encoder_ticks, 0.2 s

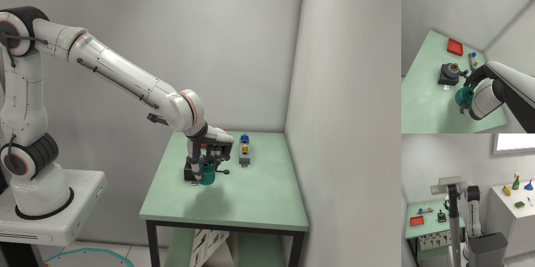R joints 6 8 112 27 64 -111, 562 84 921, -1 1 -100, 45 89 1, 47, tips 21 33 176, 34 101 178, 9 102 178, -14 61 79, -31 59 72. Torso joints 417. Camera 637 -698 1465, -10 88 -47, 99 11 -1
2116,2141,3319,2354,2778,787,47,21,33,176,34,101,178,9,102,178,-14,61,79,-31,59,72,417

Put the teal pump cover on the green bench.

2125,2138,3365,2412,2675,839,32,23,63,168,32,86,174,8,86,173,-14,62,79,-30,58,73,417
